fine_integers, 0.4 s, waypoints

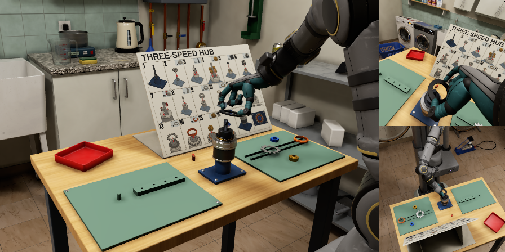R 487 -75 155, -4 48 -88, 100 1 -4, 32, tips 13 10 92, 13 70 92, 5 38 53. Base. Camera -108 461 422, 76 -54 -36, -57 -82 3
48746,-7531,15479,-19205,-19287,-4521,3163,1338,961,9239,1326,6971,9220,519,3797,5322,0,0,0

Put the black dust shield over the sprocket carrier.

48896,-6435,12427,-19146,-19260,-4578,1682,1427,2437,8921,1510,5467,8817,519,3799,5312,-23,18,1
